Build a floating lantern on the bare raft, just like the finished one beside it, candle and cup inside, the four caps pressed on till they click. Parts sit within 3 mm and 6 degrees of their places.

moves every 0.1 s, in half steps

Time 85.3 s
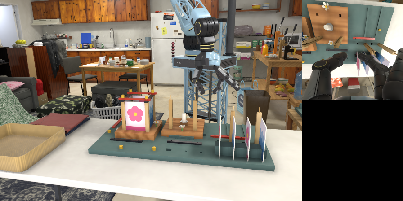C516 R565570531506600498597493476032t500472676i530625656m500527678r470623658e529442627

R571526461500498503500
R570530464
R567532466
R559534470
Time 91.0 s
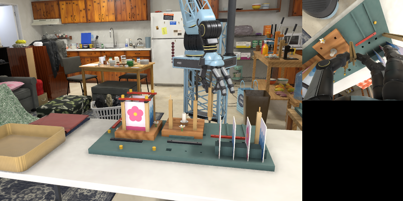C516 R567572550504600494560493421011t500482675i530597676m500516677r470594676e542427638

R430492563501550502500
R427496560500550500500
R423496558500550500500
R418500554500550500500
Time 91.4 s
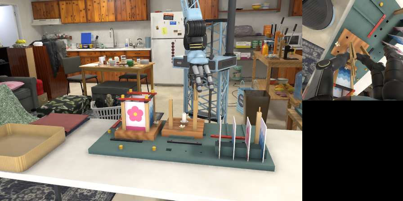C516 R553571562502600493530493405011t500482675i530597676m500516677r470594676e543419649

R417504550502550499500
R420508543503546500500
R424512535501542502500
R442516525501534502500
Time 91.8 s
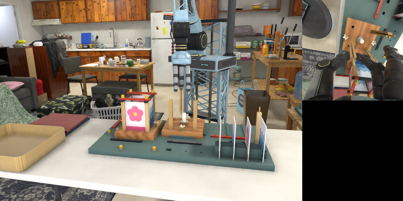C516 R534573573499600493490493401011t500482675i530597676m500516677r470594676e542417654

R457518519501524502500
R474522511498514501500
R488524504498506501500
R497520502
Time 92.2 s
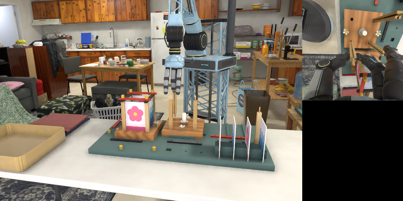C516 R527577576498600493478492403011t500482675i530597676m500516677r470594676e540418652

R500516500
R501510502
hold
hold
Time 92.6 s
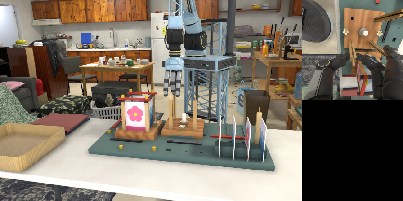C516 R527580576498600493478493403011t500482675i530597676m500516677r470594676e540419651

R500498500
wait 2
R500504500
R500510500500502500500
R500512500
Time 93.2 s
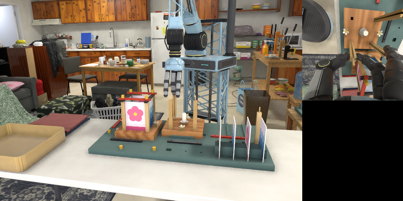C516 R527581576498600493477493403011t500482675i530597676m500516677r470594676e539420650

R500512500
R500510500
R500506500
hold
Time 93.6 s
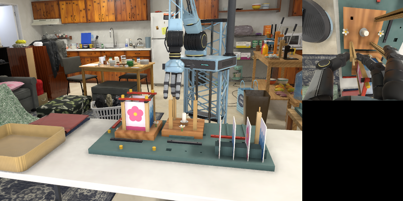C516 R527583576498600493477493403011t500482675i530597676m500516677r470594676e539421648

hold
R500508500
R500516500
R500516500
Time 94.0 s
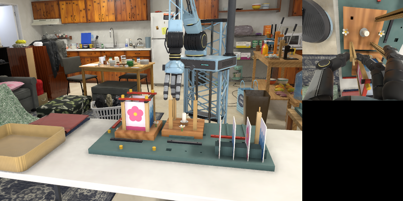C516 R527585576498600493477493403011t500482675i530597676m500516677r470594676e539422647

R500510500t500519492m500471486
Rt500506498m500489497
Rt500499500m500500501
Rm500501500
Rt500499499
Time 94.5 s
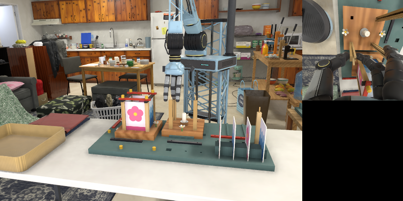C516 R527586576498600493477493403015t500480675i530597676m500518678r470594676e539422646

Rm500500499
Rt500497500i500502499m500502499r500502499
Rt500493500i500510494m500507499r500511495
Rt500492501i500516490m500508500r500520489
Rt500495501i500516490m500505501
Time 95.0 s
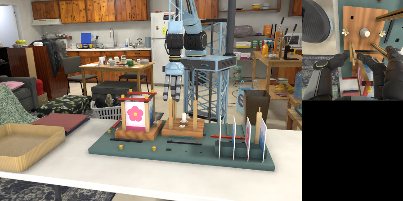C516 R527586576498600493477493403026t500474675i530605671m500524677r470604671e539422646

Ri500516489r500515490
Ri500512491r500512492
Ri500508493r500510493
Ri500505496r500506495
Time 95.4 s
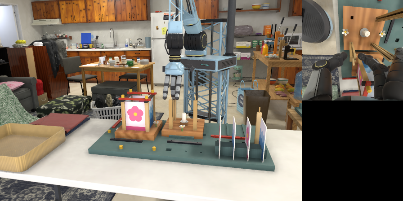C516 R527586576498600493477493403030t500472676i530621660m500526678r470620661e539422646

hold
R501498502t500499500m500501500r500502498
R501488502r500505496
R500474500
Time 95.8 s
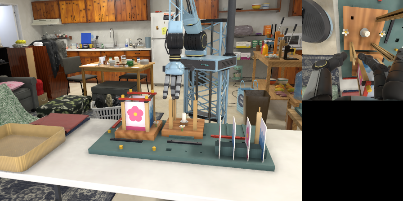C516 R527585576498600493477493403031t500472676i530625657m500526678r470622659e539422647

R505464496500504500500r500502498
R513464491500508500500
R529466479500514500500
R547470466502524499500
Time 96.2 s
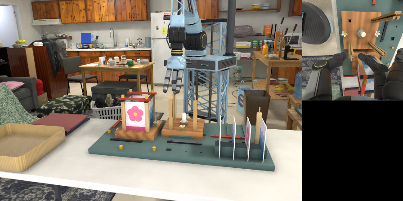C516 R530577573497600493471492405032t500471676i530625657m500527678r470625657e543418650

R567476452502534499500
R580480443500540500500e552504470
R586486438500542500500
R589490438500544500500
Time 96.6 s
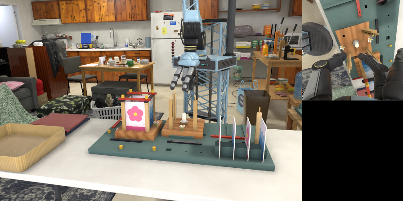C516 R544573563496600494448493415032t500471676i530625657m500527678r470624657e554419644

R590494437500544500500
R589494436500544500500
R588498437500544500500
R588502437500544500500
